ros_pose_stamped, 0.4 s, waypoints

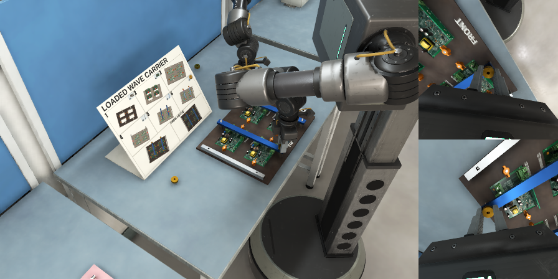R 326 -278 61, 0 0 -100, -56 83 0, 22. L 217 13 62, 0 -1 -100, -10 99 -1, 22. Base. Camera 476 909 1049, 0 -69 -73, -100 1 -1
right_pose: {position: {x: 0.3257, y: -0.2782, z: 0.0615}, orientation: {x: -0.294, y: 0.956, z: 0.000, w: 0.001}}
right_gripper: {position: 0.0223}
left_pose: {position: {x: 0.2168, y: 0.0126, z: 0.0615}, orientation: {x: -0.051, y: 0.999, z: -0.004, w: 0.002}}
left_gripper: {position: 0.0223}
base: {forward: 0.0000, left: 0.0000, turn_left: 0.000}

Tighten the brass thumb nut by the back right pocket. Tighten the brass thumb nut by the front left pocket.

right_pose: {position: {x: 0.3257, y: -0.2783, z: 0.0614}, orientation: {x: 0.009, y: 1.000, z: 0.000, w: 0.001}}
right_gripper: {position: 0.0323}
left_pose: {position: {x: 0.2159, y: 0.0123, z: 0.0613}, orientation: {x: 0.254, y: 0.967, z: -0.005, w: 0.001}}
left_gripper: {position: 0.0373}
